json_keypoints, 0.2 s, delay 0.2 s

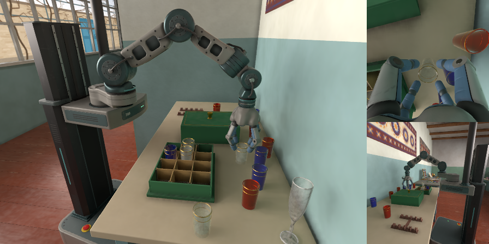R 654 54 83, 0 0 -100, 74 -67 0, 61, tips 0 -40 158, 41 0 157, 0 40 157, -40 0 157. Base. Camera 708 -690 481, -35 85 -39, 93 37 -2
{"arm": {"points": [654.2, 53.7, 203.5, 623.9, 81.2, 83.6, 684.3, 26.8, 83.4], "thumb": [0.0, -40.0, 157.8], "index": [40.5, 0.0, 157.2], "middle": [0.0, 40.2, 157.5], "ring": [-39.9, 0.0, 157.2]}, "base": [0.0, 0.0, 0.000]}

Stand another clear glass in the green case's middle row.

{"arm": {"points": [654.2, 53.6, 194.8, 624.2, 81.1, 74.9, 684.5, 26.8, 74.8], "index": [41.2, 0.0, 157.2], "middle": [0.0, 39.7, 157.5], "ring": [-40.0, 0.0, 157.1]}}
